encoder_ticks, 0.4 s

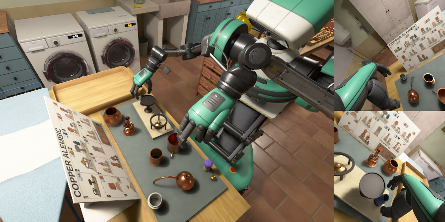R joints -8 51 28 131 46 -80 25, 442 -387 93, -1 0 -100, 99 -16 -1, 54, tips 15 12 125, 24 82 125, 6 82 125, -10 41 65, -22 40 59. L joints 119 31 -79 97 73 -90 61, 572 43 327, 0 0 -100, -100 6 1, 73, tips 15 -2 125, 24 -88 126, 6 -92 125, -10 -40 66, -21 -39 59. Torso joints 156. Camera 818 180 694, -48 -49 -73, -75 66 5
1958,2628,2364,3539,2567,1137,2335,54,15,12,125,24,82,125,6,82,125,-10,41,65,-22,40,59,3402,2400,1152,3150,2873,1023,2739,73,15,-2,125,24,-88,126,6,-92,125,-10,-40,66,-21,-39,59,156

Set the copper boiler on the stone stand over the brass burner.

2201,2780,2172,3338,2782,1219,2132,67,15,6,124,24,88,125,6,88,125,-10,41,65,-21,39,60,3306,2384,1108,3031,2839,1207,2560,58,15,-8,124,24,-82,125,7,-84,125,-10,-41,66,-21,-39,59,156
